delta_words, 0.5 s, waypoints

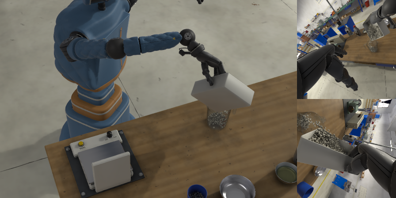R 285 1227 1308, 8 58 -81, 97 15 20, 0, tips 10 39 123, 24 51 123, 6 55 126, -14 64 122. L 204 1080 1741, 0 100 0, -88 0 47, 96, tips 17 13 122, 29 -106 123, 6 -107 125, -18 -107 121. Camera 2390, 1 71 70, 100 -1 0

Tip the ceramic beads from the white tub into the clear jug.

R right 2 up 3 away 2 tipaway 1 tipright 1 open 1t511537481i499486493m500487493r500490497 L left 1 tipaway 0
